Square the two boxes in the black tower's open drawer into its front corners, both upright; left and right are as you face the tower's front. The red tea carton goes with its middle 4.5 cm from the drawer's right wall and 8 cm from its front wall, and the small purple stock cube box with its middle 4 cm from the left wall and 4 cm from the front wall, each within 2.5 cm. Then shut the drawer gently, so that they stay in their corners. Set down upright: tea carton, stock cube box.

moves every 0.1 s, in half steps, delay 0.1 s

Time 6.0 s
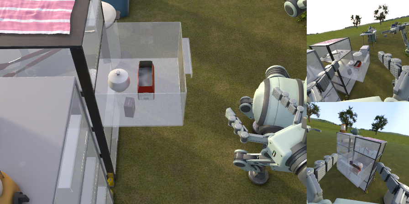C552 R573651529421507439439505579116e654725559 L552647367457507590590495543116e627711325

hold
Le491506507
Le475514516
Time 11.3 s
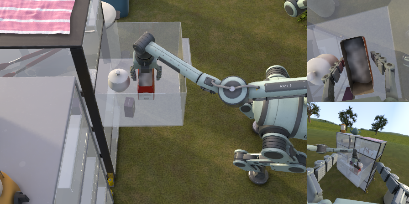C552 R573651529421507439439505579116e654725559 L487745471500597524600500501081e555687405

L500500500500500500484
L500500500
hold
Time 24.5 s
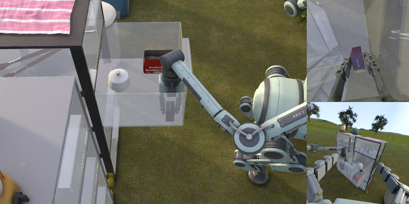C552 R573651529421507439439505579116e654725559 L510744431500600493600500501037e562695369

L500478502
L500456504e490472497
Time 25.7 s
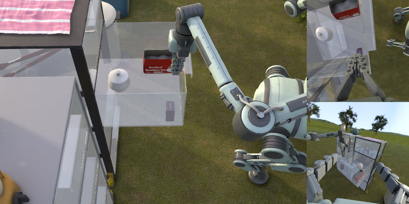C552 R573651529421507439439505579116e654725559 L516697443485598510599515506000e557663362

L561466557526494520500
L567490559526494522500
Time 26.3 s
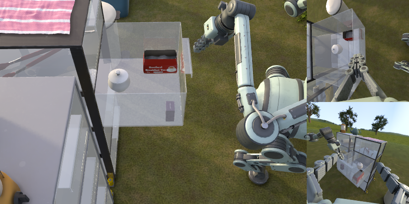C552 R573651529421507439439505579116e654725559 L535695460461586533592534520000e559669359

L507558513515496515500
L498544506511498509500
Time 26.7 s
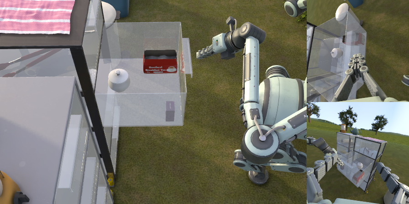C552 R573651529421507439439505579116e654725559 L538708464449575542586543528000e563680354

hold
L500500500500500500500
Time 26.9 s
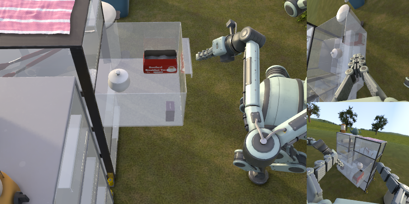C552 R573651529421507439439505579116e654725559 L537709463449574543586543528000e564680354

L500500500
hold
L498500500
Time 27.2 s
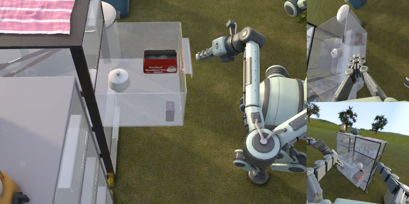C552 R573651529421507439439505579116e654725559 L537709463448574543586543528000e564680354

L492500501
L486500499
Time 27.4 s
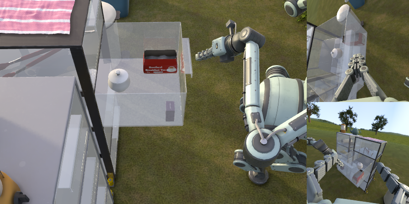C552 R573651529421507439439505579116e654725559 L537709463449574543586543528000e564680354

L482500499
L476500500
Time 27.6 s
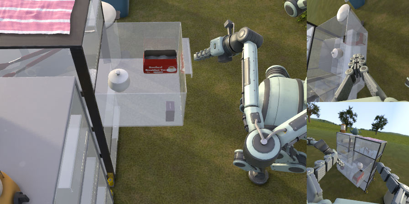C552 R573651529421507439439505579116e654725559 L535709463449574543586543528000e564680354

L468502499
L462502499500498502500
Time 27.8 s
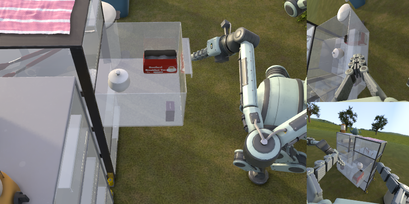C552 R573651529421507439439505579116e654725559 L532709463449575543586543528000e564680354

L450502498
L440500499498500502500
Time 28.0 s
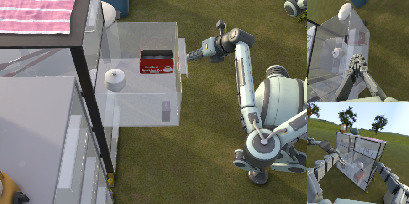C552 R573651529421507439439505579116e654725559 L528709463448574542585543529000e564680354

L430500500498500504500
L426500500500498506500e493492511
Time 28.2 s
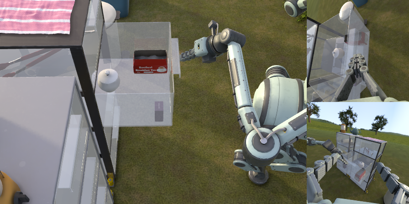C552 R573651529421507439439505579116e654725559 L518710463447574542585545528000e563680355

L426500498498496506500
L426500498498498506500
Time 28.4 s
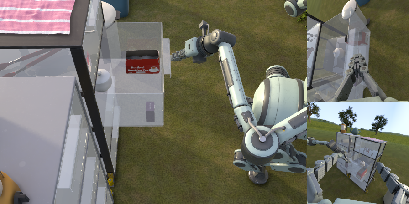C552 R573651529421507439439505579116e654725559 L510710463445573541584546529000e562679356

L426500500498498506500
L426500500499498508500
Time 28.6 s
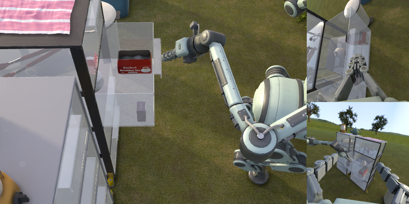C552 R573651529421507439439505579116e654725559 L504710463444572540583548529000e562679357

L428500500499498508500
L428500500498498506500
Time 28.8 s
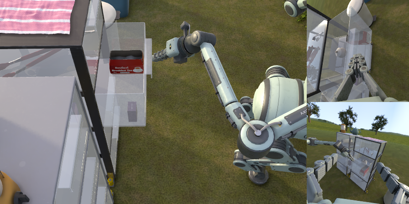C552 R573651529421507439439505579116e654725559 L494710463441571539581551529000e560679360

L426500498498498506500
L426500500499498508500
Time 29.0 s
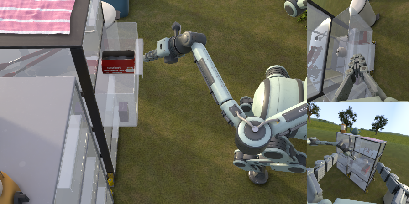C552 R573651529421507439439505579116e654725559 L485710463440570538580552530000e559679363

L426500500
L428500500500498506500
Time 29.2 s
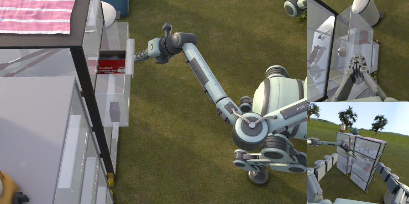C552 R573651529421507439439505579116e654725559 L477710463438569538579554530000e557678367

L430500498
L436500499498498504500
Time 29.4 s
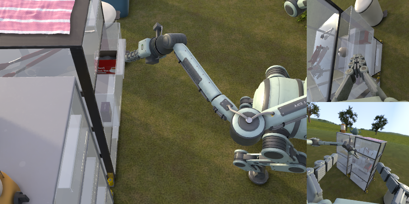C552 R573651529421507439439505579116e654725559 L469710463437568538578555530000e556678370

L446500498
L460500499
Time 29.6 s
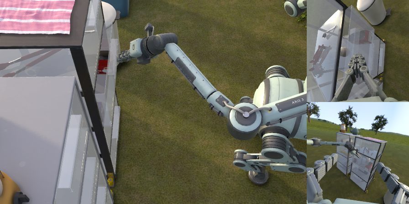C552 R573651529421507439439505579116e654725559 L463710463436568537577556530000e555678374

L474500500
L484500499
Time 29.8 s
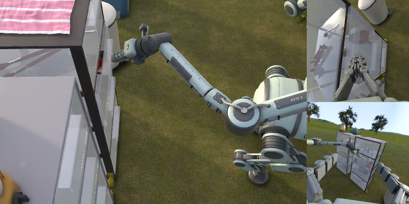C552 R573651529421507439439505579116e654725559 L460710463436568537577556530000e554677376

L488500501
L490500501
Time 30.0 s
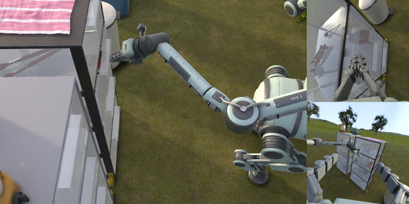C552 R573651529421507439439505579116e654725559 L459710463436567537577556530000e554677377

L492500501
L494500500
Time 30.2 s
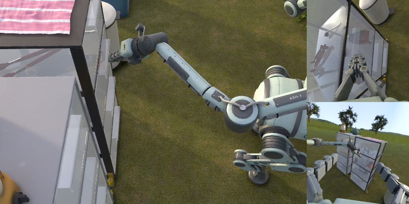C552 R573651529421507439439505579116e654725559 L457710463436567537577556530000e554677378

L494500500
L494500500
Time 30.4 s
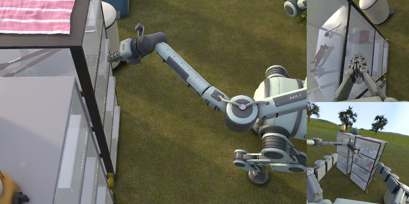C552 R573651529421507439439505579116e654725559 L457710463436567537577557530000e554677378

hold
hold
L504500500
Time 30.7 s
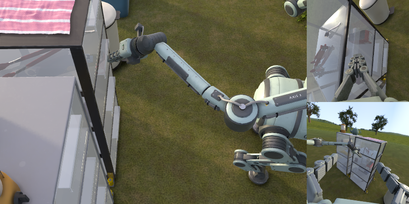C552 R573651529421507439439505579116e654725559 L457710463436567537577556530000e554677378

L516498499500500502540
L538494495500500502540
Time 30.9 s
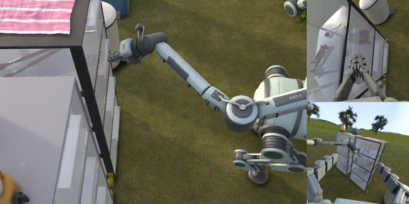C552 R573651529421507439439505579116e654725559 L458710463435567537576557530000e554677377

L556490494500500500540e509494459
L569482490500500500540
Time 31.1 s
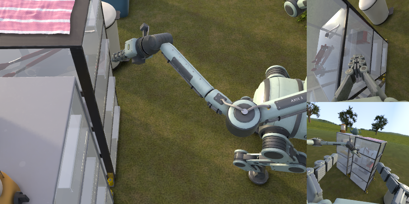C552 R573651529421507439439505579116e654725559 L464709462435567537576557531000e555677372

L581472485500500498540
L585466481500500498540
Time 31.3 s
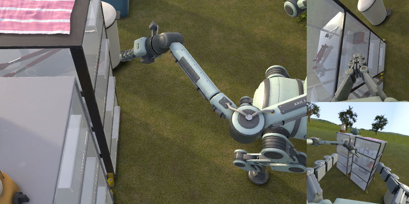C552 R573651529421507439439505579116e654725559 L473706460435567537576557531000e557676366

L581464482500500498540
L571466482500500498540
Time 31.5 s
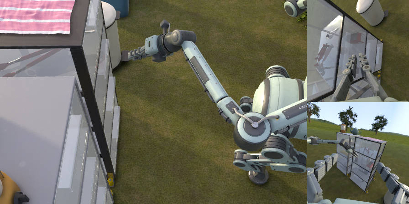C552 R573651529421507439439505579116e654725559 L480703459435567537576557531015e558675363

L557472483500500498540
L537480489500500500540
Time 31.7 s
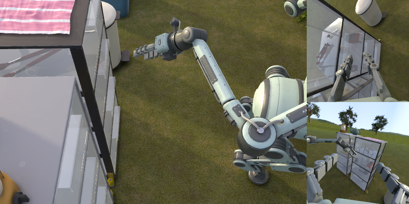C552 R573651529421507439439505579116e654725559 L489698457435567537576557531050e561674357

L522488494500500500540
L512494497500500498540
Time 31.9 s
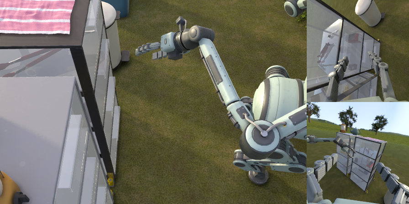C552 R573651529421507439439505579116e654725559 L491697456435566537576557531078e561674356

L504498498500500498538
hold
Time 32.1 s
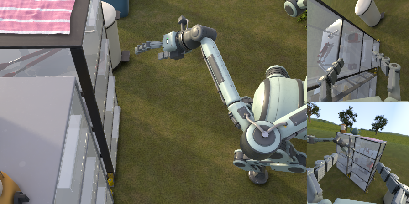C552 R573651529421507439439505579116e654725559 L492697456435567537576557531106e561673355

hold
hold
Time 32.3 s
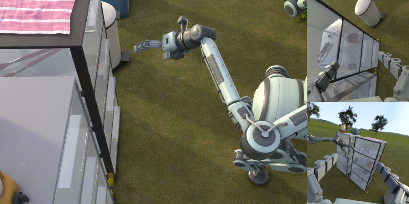C552 R573651529421507439439505579116e654725559 L492697456435567537576557531116e561673355

hold
hold
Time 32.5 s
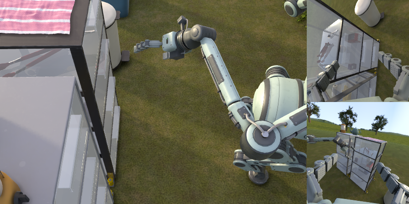C552 R573651529421507439439505579116e654725559 L492697456435567537576557531116e561673355

hold
hold
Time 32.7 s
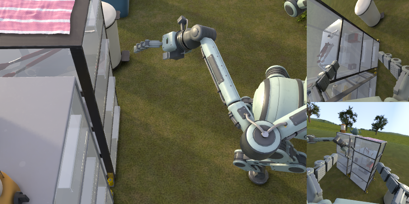C552 R573651529421507439439505579116e654725559 L492697456435567537576557531116e561673355

hold
hold
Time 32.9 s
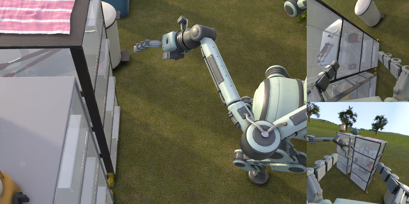C552 R573651529421507439439505579116e654725559 L492697456435567537576557531116e561673355

hold
hold
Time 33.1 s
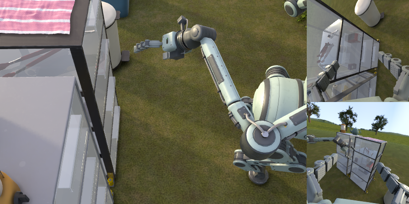C552 R573651529421507439439505579116e654725559 L492697456435567537576557531116e561673355

done
